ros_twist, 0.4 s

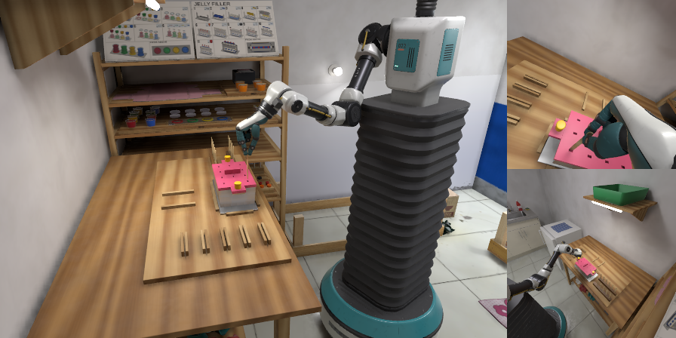R 629 -197 215, 15 11 -98, 83 -55 6, 0, tips 15 39 124, 17 51 126, 6 45 63, -10 43 56, -21 41 52. Base. Camera 1268 723 630, -54 -74 -39, -81 59 -2

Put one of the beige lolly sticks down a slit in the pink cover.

twist: {linear: {x: 0.000, y: -0.001, z: -0.063}, angular: {x: 0.00, y: 0.01, z: 0.00}}
gripper: {position: 0.000}
thumb: {thumb_x: 0.000, thumb_y: 0.000, thumb_z: 0.000}
index: {index_x: 0.000, index_y: 0.000, index_z: 0.000}
middle: {middle_x: 0.000, middle_y: 0.000, middle_z: 0.000}
ring: {ring_x: 0.000, ring_y: 0.000, ring_z: 0.000}
little: {little_x: 0.000, little_y: 0.000, little_z: 0.000}
cmd_vel: {linear: {x: 0.000, y: 0.000}, angular: {z: 0.000}}
